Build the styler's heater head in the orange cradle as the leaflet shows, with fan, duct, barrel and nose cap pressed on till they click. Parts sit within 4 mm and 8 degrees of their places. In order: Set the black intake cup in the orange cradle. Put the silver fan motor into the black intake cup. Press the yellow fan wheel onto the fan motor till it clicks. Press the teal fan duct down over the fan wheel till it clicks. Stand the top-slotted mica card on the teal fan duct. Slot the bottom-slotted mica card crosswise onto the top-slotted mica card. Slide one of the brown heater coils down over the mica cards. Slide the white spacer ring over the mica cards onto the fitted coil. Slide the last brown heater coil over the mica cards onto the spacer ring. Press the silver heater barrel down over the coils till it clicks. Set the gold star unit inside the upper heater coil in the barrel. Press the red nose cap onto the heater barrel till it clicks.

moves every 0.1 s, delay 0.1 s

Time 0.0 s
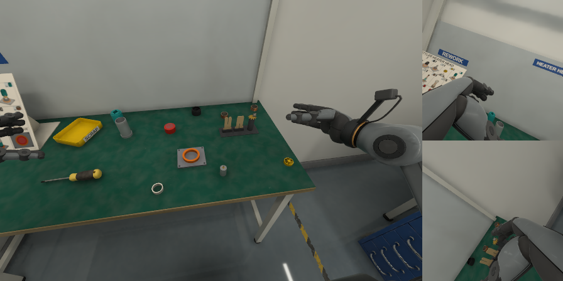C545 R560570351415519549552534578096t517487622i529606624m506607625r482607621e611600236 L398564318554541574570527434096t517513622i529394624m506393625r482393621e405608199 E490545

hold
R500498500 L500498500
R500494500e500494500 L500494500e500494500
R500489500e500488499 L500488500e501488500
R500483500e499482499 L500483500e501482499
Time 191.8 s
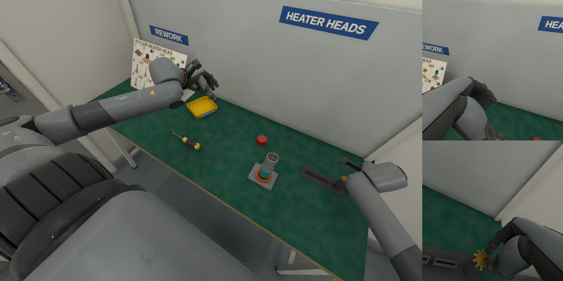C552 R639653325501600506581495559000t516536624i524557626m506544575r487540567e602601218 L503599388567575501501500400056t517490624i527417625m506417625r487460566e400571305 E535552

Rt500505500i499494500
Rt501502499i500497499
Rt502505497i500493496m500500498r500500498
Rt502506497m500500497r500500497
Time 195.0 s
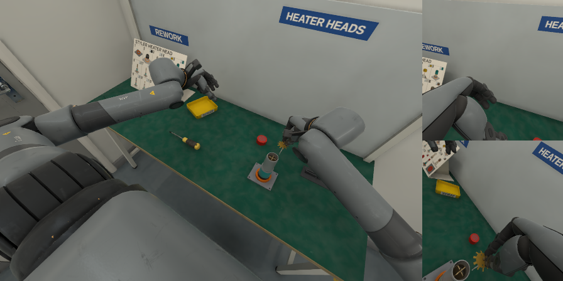C552 R566613340497600505514495599000t516539624i524553626m506545565r487542558e601595236 L503599388567575501501500400056t517490624i527417625m506417625r487460566e400571305 E535552

R486512495506504499500
R488515496
R495516498
R499519500
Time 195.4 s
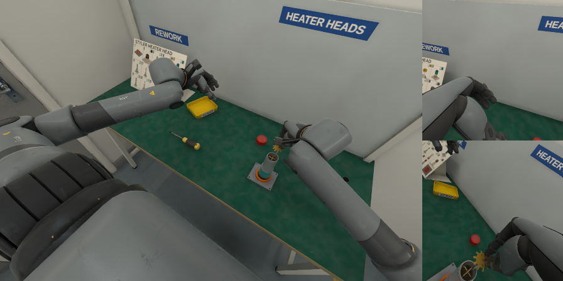C552 R562618339498599511517490598000t516539624i524553626m506545565r487542558e599599233 L503599388567575501501500400056t517490624i527417625m506417625r487460566e400571305 E535552

R501519500
R500519500
R500518499
R500514500501500500500
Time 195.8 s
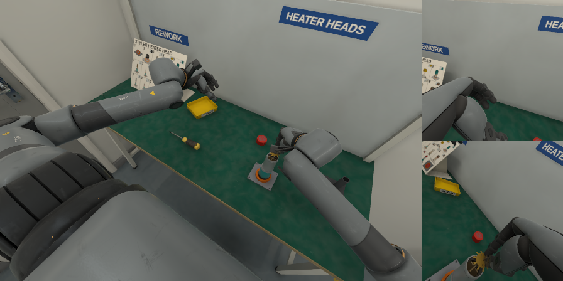C552 R562626339498599510517490598000t516539624i524553626m506545565r487542558e597601230 L503599388566575501501500400056t517490624i527417625m506417625r487460566e400571305 E535552

R500510500e501501498
R500505500
hold
R500500500
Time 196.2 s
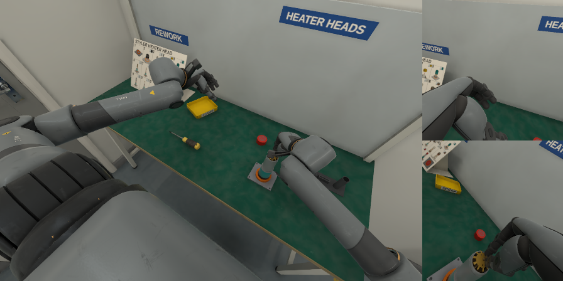C552 R562629339498599511517489598000t516539624i524553626m506545565r487542558e597602230 L503599388567575501501500400056t517490624i527417625m506417625r487460566e400571305 E535552

hold
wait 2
R501500499
R501502499
R500504499
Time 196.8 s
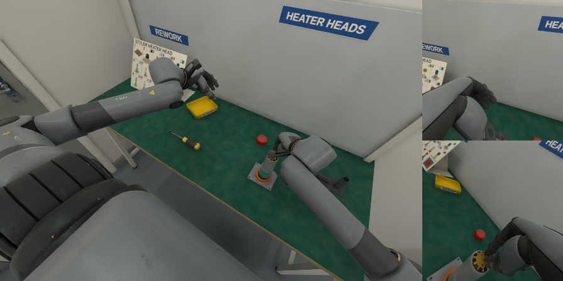C552 R562630339498599511517489598000t516539624i524553626m506545565r487542558e597602229 L503599388567575501501500400056t517490624i527417625m506417625r487460566e400571305 E535552

R500506500
R500505500
hold
hold
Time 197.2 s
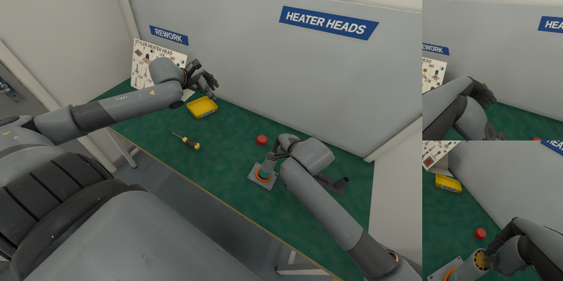C552 R562632339498599511517489598000t516539624i524553626m506545565r487542558e597602229 L503599388567575501501500400056t517490624i527417625m506417625r487460566e400571305 E535552

hold
Rt502505499i500494498
R500500500t500501500i500499500
Rt500499500i500501500
Rt500499500i500501500
Rt500498500i500502500
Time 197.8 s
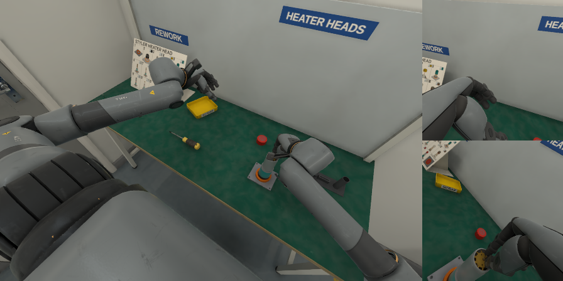C552 R562632339498599511517489598000t516538624i524553626m506545565r487542558e597602229 L503599388567575501501500400056t517490624i527417625m506417625r487460566e400571305 E535552

Rt501498500i501504500
Rt501493499i501511499m500499503r500499502
Rt501492499i501515498m500500505r500499505
Rt501492499i501510498m500499507r500499506
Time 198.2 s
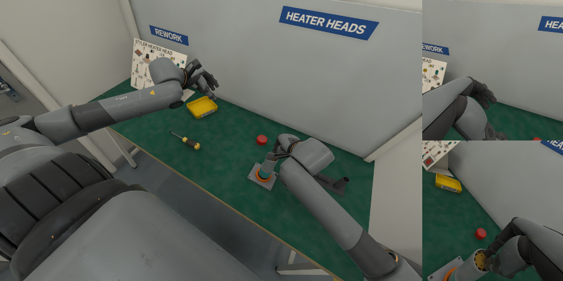C552 R562632339498599511517489598000t516534624i524557626m506544567r487541559e597602229 L503599388567575501501500400056t517490624i527417625m506417625r487460566e400571305 E535552

Rt501494499i500503500m500500506r500499505
R500498499i500498501m500500504r500499503
R500493500m500500502r500500502
R500488500t500501501i500498500m500500501
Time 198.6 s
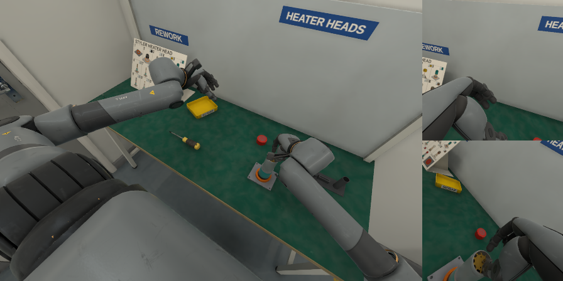C552 R562631339498599511517489598010t518527623i525563625m506544574r487540565e597602229 L503599388567575501501500400056t517490624i527417625m506417625r487460566e400571305 E535552

R500486500t499503501m500500501r500500501
R500488500t499504501
R500493500
hold
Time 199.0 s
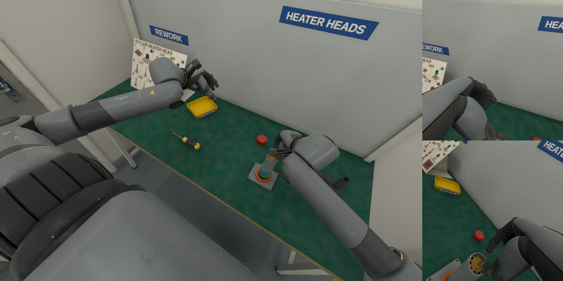C552 R562626339498599511517489598006t517530624i525562625m506544575r487540567e598601230 L503599388567575501501500400056t517490624i527417625m506417625r487460566e400571305 E535552

hold
R513496493500504503500 L510512500t500502500i500498500m500498500
R527492485501509506500 L520525500500500501500t500507500i501493500m500493500
R539489478501512509500 L530536500500501502500
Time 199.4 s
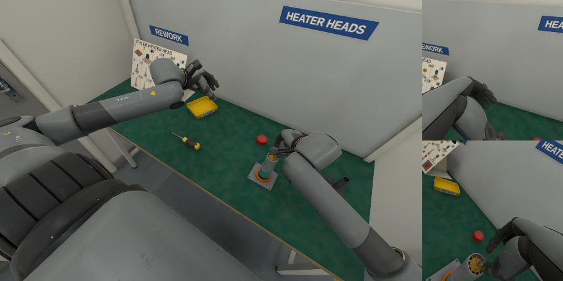C552 R566624337495599512522490597005t517531624i525562625m506544575r487540567e600601226 L506603388566575501501500400058t517490624i527416625m506416625r487460566e404575307 E535552

R547487475502515510500 L537543501501501502500
R551485474502516511500e511497463 L540547500501501502500
R551485476503516511500e510495465 L539547500501501503500
R552485478504517511500 L538547500500501503500
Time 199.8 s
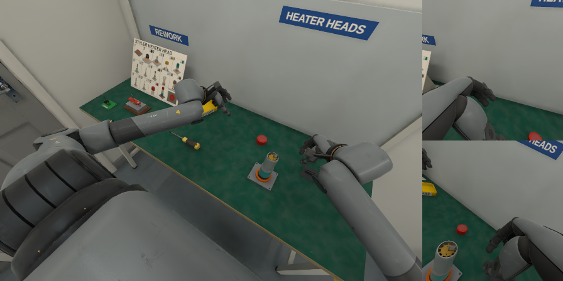C552 R585618327483597517544492590005t517531624i525562625m506544575r487540567e604600210 L521621388564577500499500400069t517496624i527410625m506410625r487460566e417591312 E535552

R552485478504517511500 L538547500500501502500
R551484477505517510500 L538547501501501502500
R550485476506516509500 L538547501501501502500
R550486474506516509500 L538547500501501502500
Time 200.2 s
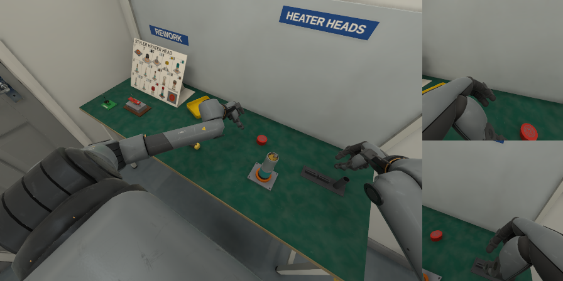C552 R608611318474592530566495575005t517531624i525562625m506544575r487540567e604599197 L538642388561580499497501400070t517496624i527410625m506410625r487460566e435603312 E535552

R549485472507517509500 L536546500500501502500e544515499
R547485469508517508500 L529538500500501502500e537509499
R544486467508516507500 L520527501e528506498
R542486464508516507500 L510515501
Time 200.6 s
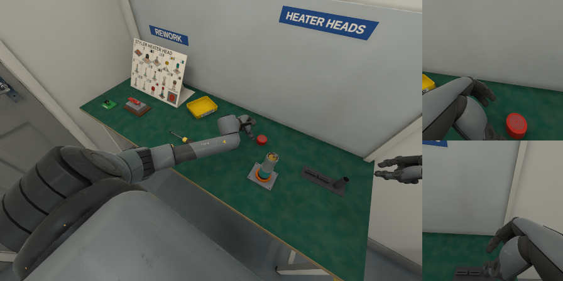C552 R628605305471584546583497556005t517531624i525562625m506544575r487540567e601599185 L552660388558581497494501400070t517496624i527410625m506410625r487460566e451608312 E535552

R539486463508516506500
R531489469507513505500
R521492479505509503500 L498500500500500501500
R511496490
